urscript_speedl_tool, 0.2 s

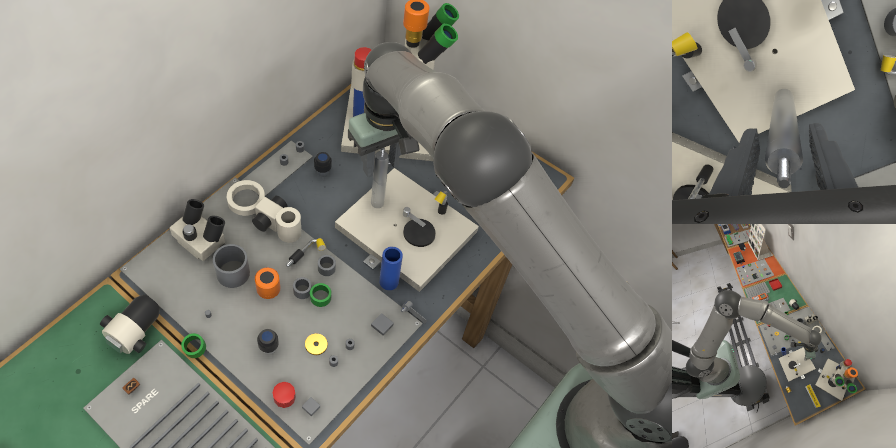R 85 986 796, 0 100 0, -90 0 -44, 39. Base. Camera 1118, 1 83 56, 100 -1 0

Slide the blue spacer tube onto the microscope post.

speedl(in_tool([0.001, -0.001, -0.071, 0.00, 0.00, 0.00]), a=5)
rq_move(164)
set_base([0.000, 0.000, 0.00])
